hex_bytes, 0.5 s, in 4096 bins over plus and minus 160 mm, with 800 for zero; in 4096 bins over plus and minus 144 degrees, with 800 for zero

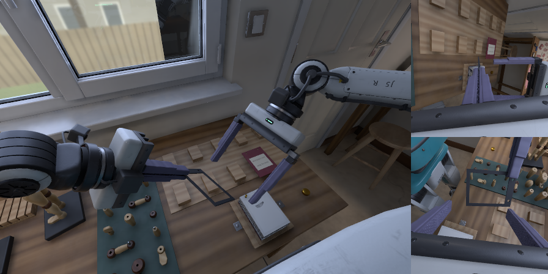R 68 357 229, -52 77 -37, -58 0 82, 128. L -55 338 226, 62 68 40, 48 -73 49, 2. Base. Camera 567, 0 70 71, 100 0 0

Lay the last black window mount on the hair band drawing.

88182787980381B7FC00075D86996F8017D2858FFF800800800
